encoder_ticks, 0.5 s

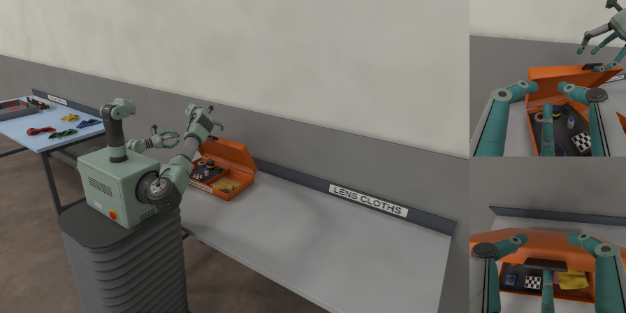R joints 115 -14 -120 49 -105 64 -13, 718 132 321, 71 8 -70, -25 -90 -36, 74, tips 0 -45 146, 39 22 147, -39 23 147. L joints 20 56 -13 109 -125 18 -60, 616 339 268, 92 -40 5, -36 -76 53, 38, tips 0 27 147, 23 -13 147, -23 -14 147. Torso joints 367. Base. Camera -557 -964 966, 72 54 -43, 60 -80 1
3361,1884,681,2606,852,2772,1894,74,0,-45,146,39,22,147,-39,23,147,2276,2680,1904,3287,622,2258,1361,38,0,27,147,23,-13,147,-23,-14,147,367,0,0,2048

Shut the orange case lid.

3383,1908,667,2724,809,2758,2006,73,0,-45,146,39,22,146,-39,23,146,2168,2875,1940,3281,1187,2222,989,38,0,27,147,24,-13,147,-24,-14,147,368,0,0,2048
